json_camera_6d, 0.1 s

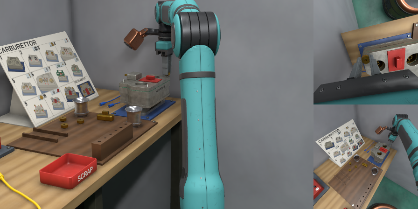R 40 -129 1797, 0 95 30, -40 28 -88, 22. Camera 539, 0 -95 -30
{"arm": {"position": [0.040, -0.129, 1.797], "rotation": [0.918, 0.115, -0.379, -0.396, 0.275, -0.876], "gripper": 0.022}}

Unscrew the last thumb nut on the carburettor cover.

{"arm": {"position": [0.039, -0.130, 1.797], "rotation": [0.984, -0.056, 0.170, 0.179, 0.292, -0.939], "gripper": 0.000}}
